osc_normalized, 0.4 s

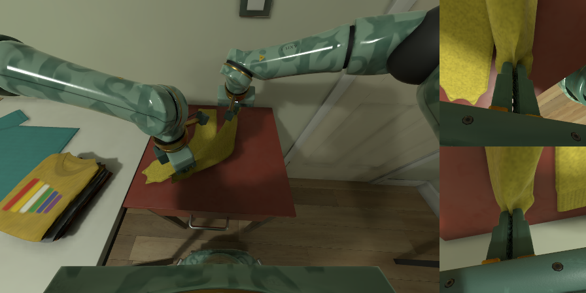R 622 -53 856, 37 -3 -93, 6 100 -1, 3. L 391 101 854, 0 0 -100, -86 -52 0, 4. Base. Head 0 55. Camera 199 0 1228, 57 0 -82, 0 -100 0

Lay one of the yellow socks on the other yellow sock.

[0.072, 0.405, -0.020, 0.000, -0.003, 0.037, 1.00, 0.046, 0.371, -0.021, 0.001, 0.001, 0.044, 1.00, 0.000, 0.000, 0.000, 0.000, 0.000]
